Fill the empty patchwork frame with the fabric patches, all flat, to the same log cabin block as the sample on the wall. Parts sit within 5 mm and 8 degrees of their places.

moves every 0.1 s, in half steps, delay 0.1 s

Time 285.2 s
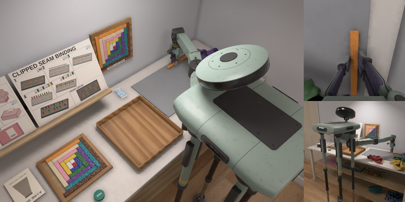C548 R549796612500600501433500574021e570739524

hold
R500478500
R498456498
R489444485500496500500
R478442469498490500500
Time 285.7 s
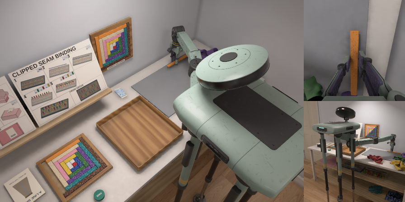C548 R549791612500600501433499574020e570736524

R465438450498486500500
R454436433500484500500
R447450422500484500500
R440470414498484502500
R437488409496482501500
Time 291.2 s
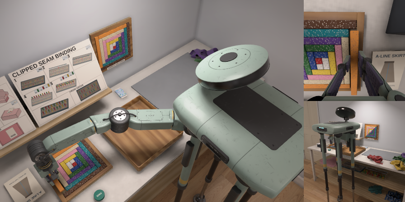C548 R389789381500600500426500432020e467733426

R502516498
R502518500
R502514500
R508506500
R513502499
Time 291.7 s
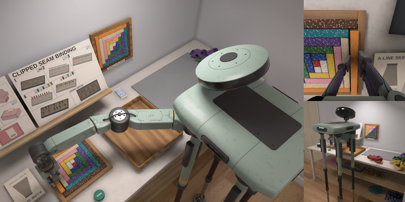C548 R390792381500600500426500432020e467735428

R508500502
hold
R502500500500500498500
hold
hold
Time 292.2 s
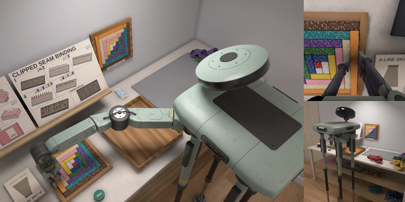C548 R391792381500600500427500432020e467735431

R500500500500500500510
R500500500500500500508
hold
hold
R500498500
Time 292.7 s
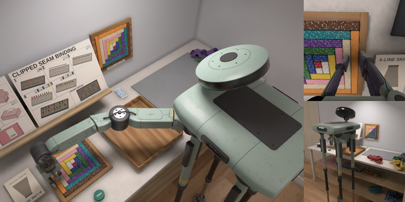C548 R391792381500600500427500432029e467735430

R500486500
R504470503500500500531
R512458519
R523454539
R533448560
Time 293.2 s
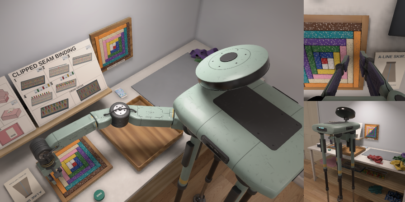C548 R393786384500600500427500432029e467732433

R542446572
R549448581
R550456586
R551462590
R553468589
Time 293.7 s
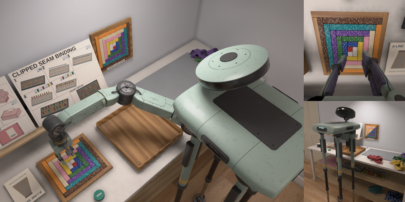C548 R405773404499600500427499432047e473723460

R555472591
R554474593
R554478593
R554482593
R554488595
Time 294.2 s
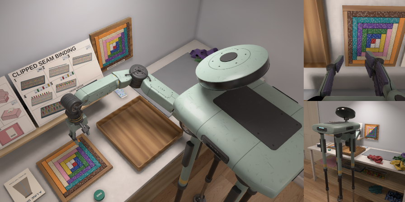C548 R419765429499600500427499432060e486718485

R553490591
R545494577
R535498558
R521500537
R510500518
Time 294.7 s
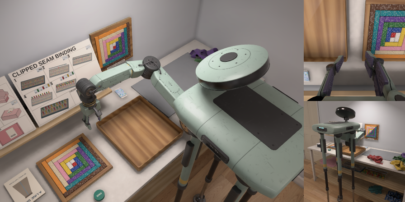C548 R431764449499600500427499432060e502717501

R503500507
hold
hold
hold
hold
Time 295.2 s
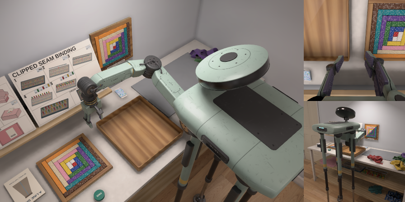C548 R432764450500600500427500432060e504717503

hold
hold
hold
hold
hold
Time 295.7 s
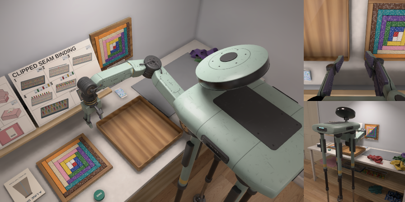C548 R431764450500600500427500432060e504717503

done
